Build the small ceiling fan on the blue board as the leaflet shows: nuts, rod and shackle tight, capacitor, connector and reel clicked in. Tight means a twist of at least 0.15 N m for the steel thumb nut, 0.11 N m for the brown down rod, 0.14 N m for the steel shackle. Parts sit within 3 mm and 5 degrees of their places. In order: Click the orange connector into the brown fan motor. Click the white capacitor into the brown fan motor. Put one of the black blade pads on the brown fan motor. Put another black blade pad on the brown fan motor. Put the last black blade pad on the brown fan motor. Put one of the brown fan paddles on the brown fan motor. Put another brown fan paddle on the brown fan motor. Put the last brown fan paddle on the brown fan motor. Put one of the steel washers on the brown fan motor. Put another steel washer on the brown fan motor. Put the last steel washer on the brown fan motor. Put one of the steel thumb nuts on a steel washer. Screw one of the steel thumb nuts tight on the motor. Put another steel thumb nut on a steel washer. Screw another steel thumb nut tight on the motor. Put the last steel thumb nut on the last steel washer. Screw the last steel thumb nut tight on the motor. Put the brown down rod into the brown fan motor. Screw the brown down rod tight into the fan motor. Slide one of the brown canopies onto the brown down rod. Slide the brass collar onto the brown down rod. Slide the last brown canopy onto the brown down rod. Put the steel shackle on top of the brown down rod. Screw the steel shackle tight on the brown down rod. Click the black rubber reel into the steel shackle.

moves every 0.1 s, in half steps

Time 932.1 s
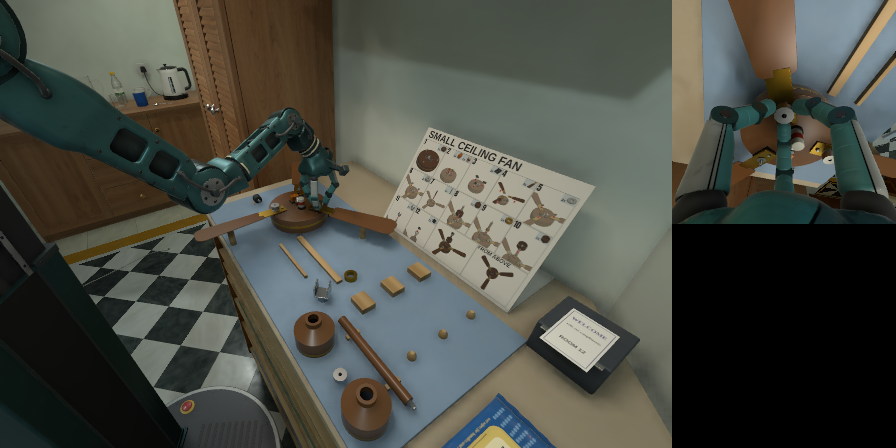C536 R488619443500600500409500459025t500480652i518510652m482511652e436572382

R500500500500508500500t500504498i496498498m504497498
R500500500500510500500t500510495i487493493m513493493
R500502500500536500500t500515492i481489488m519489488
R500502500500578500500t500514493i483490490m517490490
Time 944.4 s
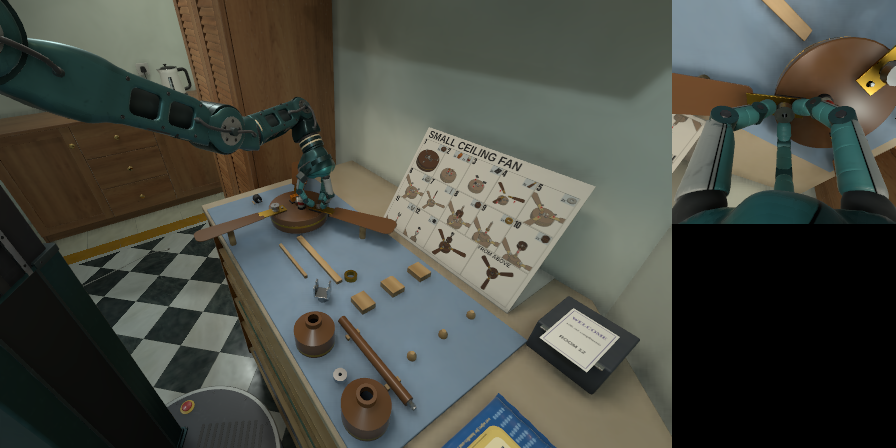C536 R488620443500600500435500576023t500480652i518510652m483510652e443553399

R498502498500404500500t500497499
R500500498500392500500i501501500m497501500
R500500498500384500500t500498500i501500500m498501500
R500500498500382500500m498501500
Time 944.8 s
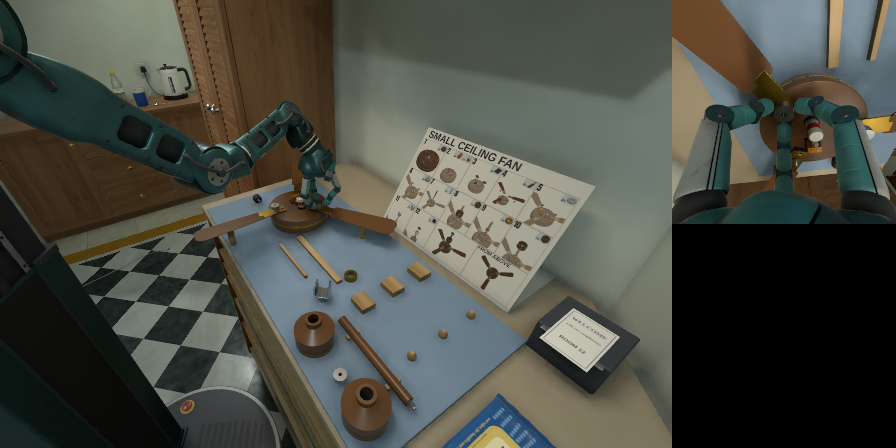C536 R487619444499600500400499502029t500477651i520512652m480512652e437568387

R502502498502404498500i501501501
R502500500502448498500t500499501
hold
R500500500
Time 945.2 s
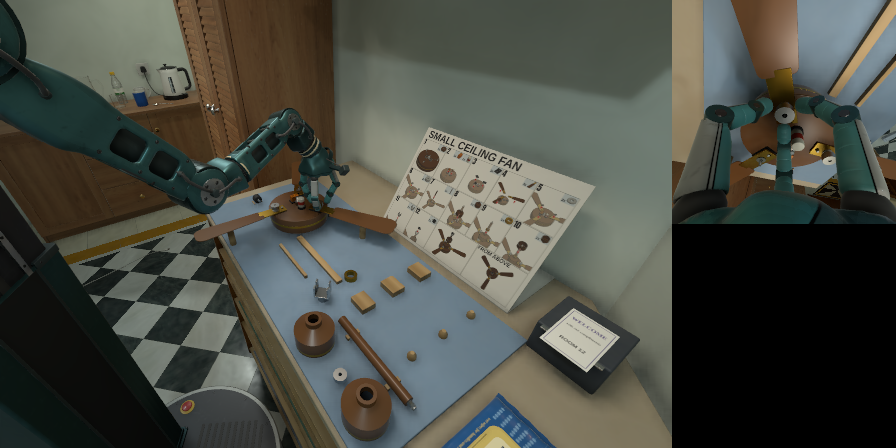C536 R488620444501600500409500458032t500476652i521512653m479512652e436573381

hold
Rt500505500i495497500m504498501
R500500498500504500500
Rt500506500i495497500m504498500
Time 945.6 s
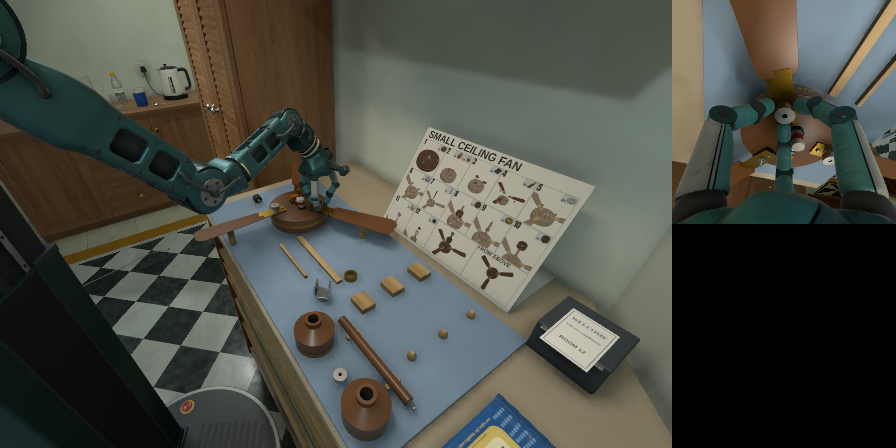C536 R488620444500600500409500459028t500478653i519511653m480511653e436573381

R498500500500504500500t500501499i498499499
R498500500500508500500t500506497i492495496m508495496
R500500500500510500500t500511495i485491492m515491492
R500500502500532500500t500512495i485491492m515491492
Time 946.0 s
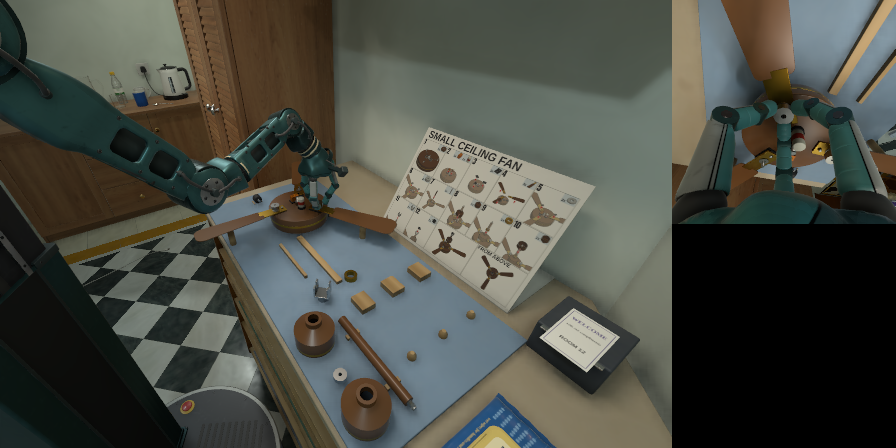C536 R487620443500600500407500464019t500482652i516509652m484509652e436572382

R500500502500574502500t500515493i480489488m519489489
R500502502500604502500t500516492i480488487m520489488
R500502502500616500500t500518491i478487486m521488486
R500500502498610498500t500519490i476486485m523487485
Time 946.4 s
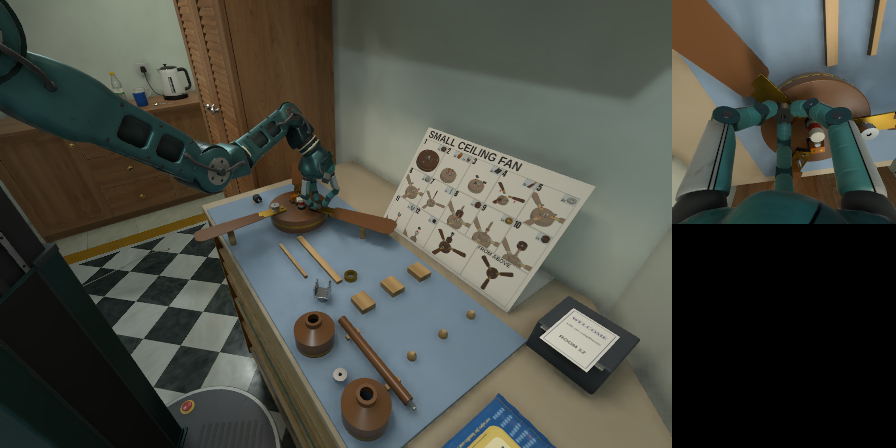C536 R487620443499600501404499529018t500483652i515508652m485509651e438564391

R502500502498594498500t500520489i476486483m524486484
R502500502498582500500i476486484m523486485
R502500500500568500500
R502500500500538500500
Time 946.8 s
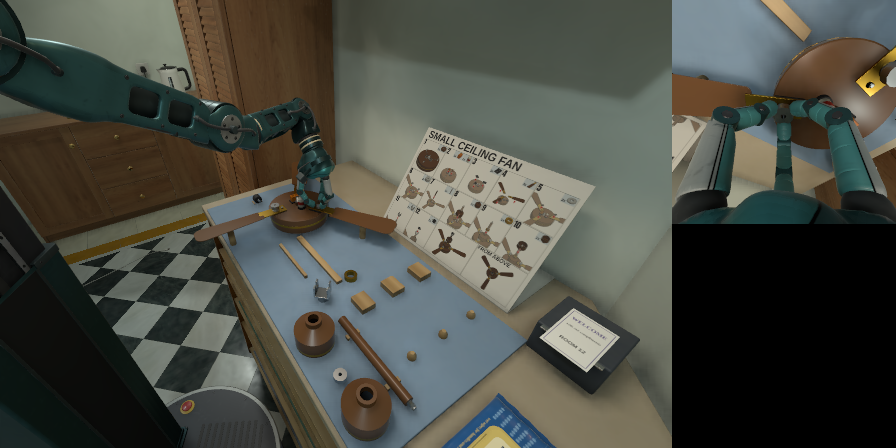C536 R487620444500600500435500576017t500483652i515508651m486508651e444549401

hold
hold
R502498500500498500500t500517491i480487487m520488488
R502498500500496500500t500507497i491494496m509495496
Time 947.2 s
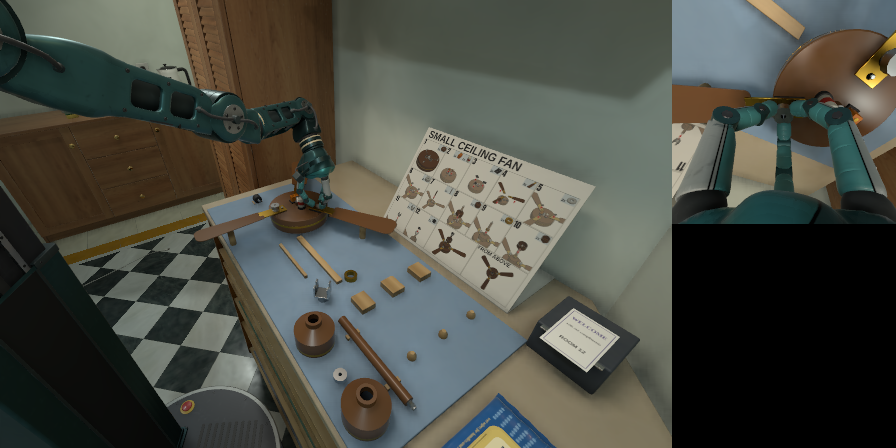C536 R487620443500600500442500582017t500483652i515508651m485508651e445547403

R502498500500492500500t500499500i500500501m500500499
R502498500500482500500t500499500i501500500m499500500
R500500500500452500500t500499500i501500499m499501500
R500500500500422502500t500498500i501500499m499501500
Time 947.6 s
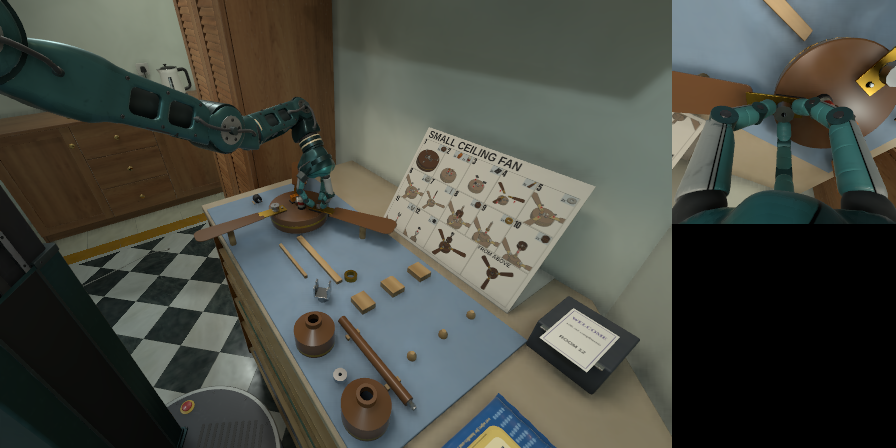C536 R488620444500600500429500570023t500480652i518510653m484509652e443553399

R500500498500402500500t500497500i502501499m497502500
R500500498502390500500t500497499i502501499
R498502498500384500500t500499499
R500502498500380500500t500499500i502501500m498501500
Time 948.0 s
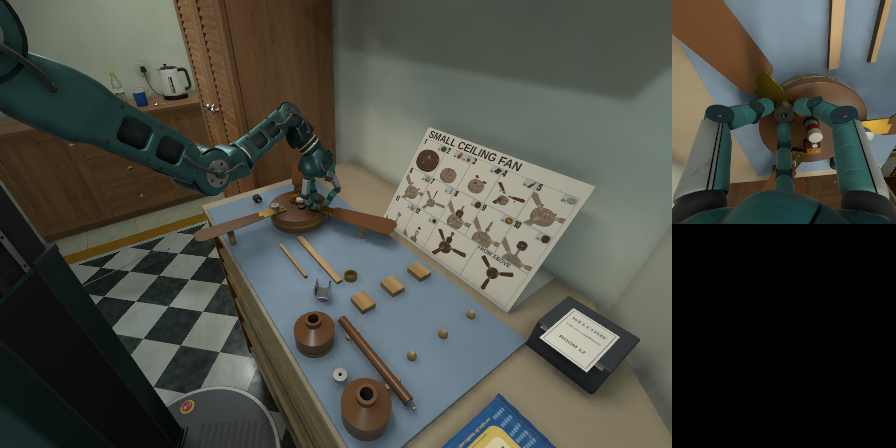C536 R487620444499600500400499500028t500477651i519511651m481511652e437568387

R502500498500406498500t500499501i502501501
R502500498502454498500m498501501
hold
Rt500499500
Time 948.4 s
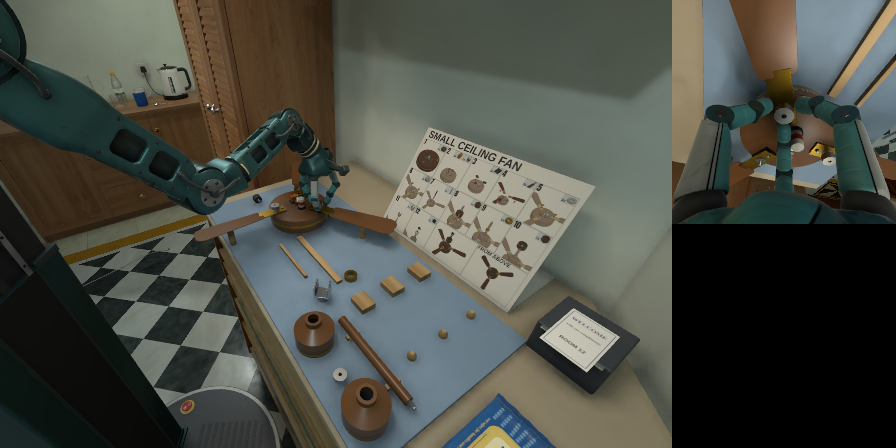C536 R488620443501600500409501459031t500476652i521512652m480512652e436573381

hold
R500500500
Rt500503500i498499500m503498500
Rt500505500i496498500m505497500
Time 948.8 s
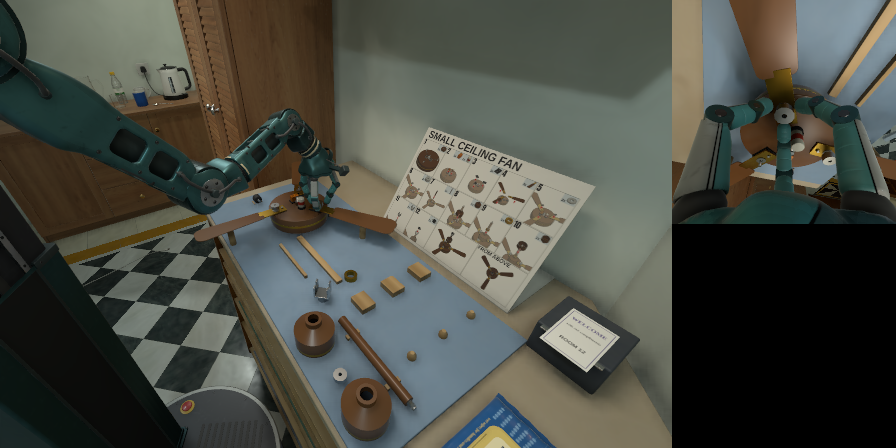C536 R488620443500600500409500459029t500477652i520512652m480511653e436573381

R500500500500504500500
Rt500505500i496498500m505497500
R500500500500506500500t500501500i499500500m502499499
R500500500500510500500t500505497i492496496m509495495
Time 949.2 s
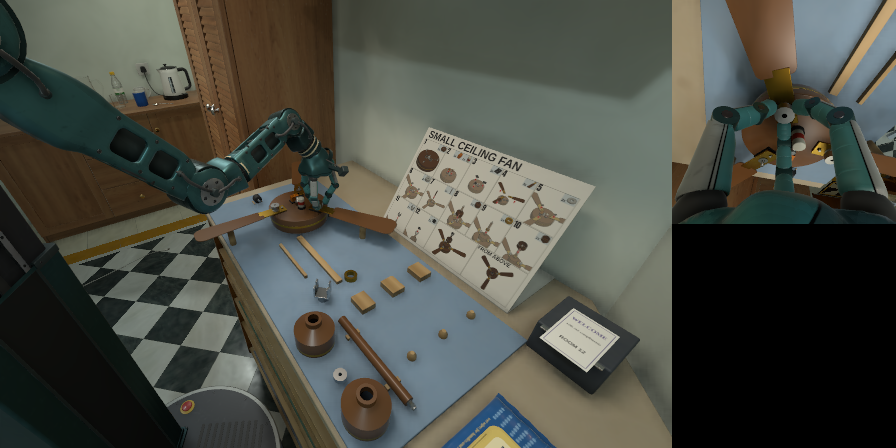C536 R488620444500600500407501462022t500481652i517510653m484510653e436573382

R500500500500520500500t500511494i485491491m516491490
R500502500500556502500t500513493i483490490m518490489
R500500500500594502500t500514493i482489489m519489488
R500500500498614500500t500515493i480488488m521488488
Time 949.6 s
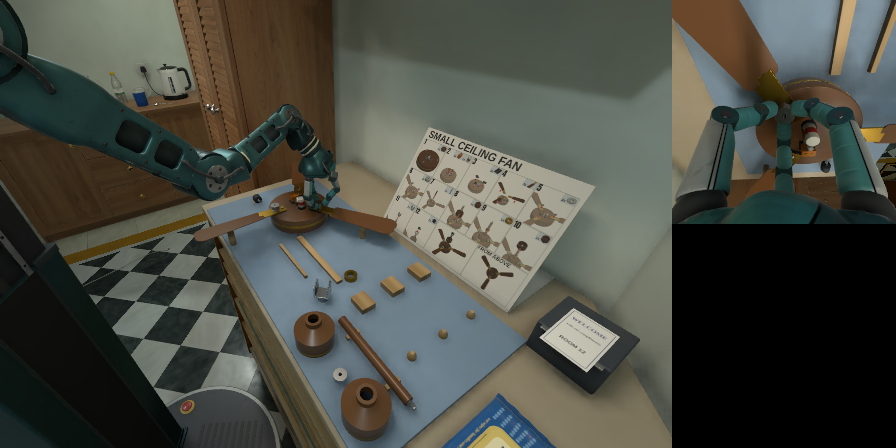C536 R488620444499600501401499511018t500483651i516509651m485508651e437569387

R500500500498614498500t500517491i477487485m523486485
R500498498500600498500t500519490i474485483m526485483
R500498498500586500500t500520489i473484481m527485481
R500500500500574500500
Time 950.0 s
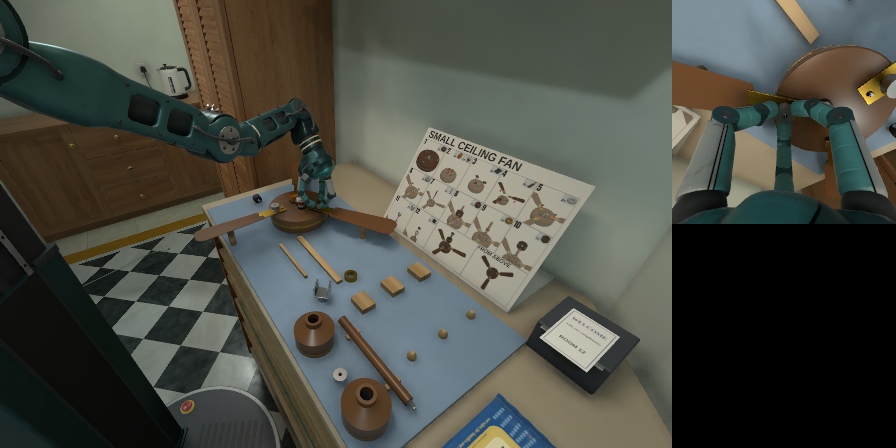C536 R488620444500600500432500573017t500483651i515509651m486508651e442555398

R498498500500548500500t500518490i475485483m524486483
R498498498t500519490m525486483
Rt500514493i480488488m519489488
Rt500513494i481489489m518489489
Rt500511495i484491491m515491491
